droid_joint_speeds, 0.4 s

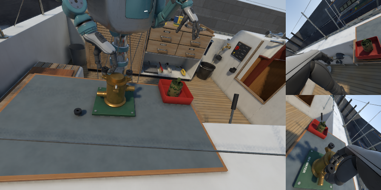R joints -7 92 -38 124 16 -20 57, 314 -358 176, 0 -1 -100, 91 41 -1, 34, tips 15 22 124, 24 71 125, 7 71 125. L joints 6 7 -15 143 -4 -107 15, 369 179 285, 0 0 -100, -100 0 0, 96, tips 15 12 123, 21 -106 124, 4 -106 125. Torso joints 375. Base. Camera 720 -654 464, -43 65 -63, 73 66 19

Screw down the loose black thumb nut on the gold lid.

[-0.26, 0.01, 0.33, -0.17, 1.50, 0.29, -1.88, 0.65, 0.000, 0.000, 0.000, 0.000, 0.000, 0.000, 0.000, 0.000, 0.000, 0.00, 0.00, 0.00, 0.00, 0.00, 0.00, 0.00, 0.00, 0.000, 0.000, 0.000, 0.000, 0.000, 0.000, 0.000, 0.000, 0.000, 0.000, 0.000, 0.000, 0.000]
